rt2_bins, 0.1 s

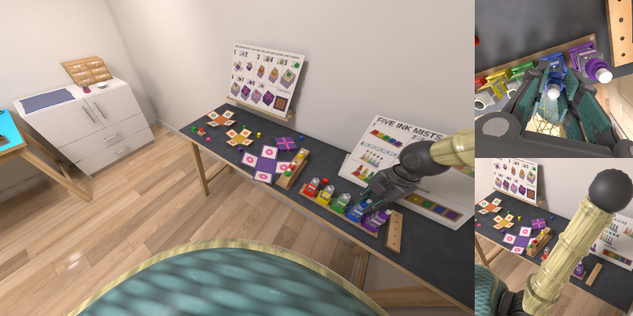R 483 -376 111, 1 0 -100, -88 -47 -1, 23. Camera 128 15 623, 67 14 -73, 21 -98 0

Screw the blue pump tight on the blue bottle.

0 128 128 127 128 128 86 255
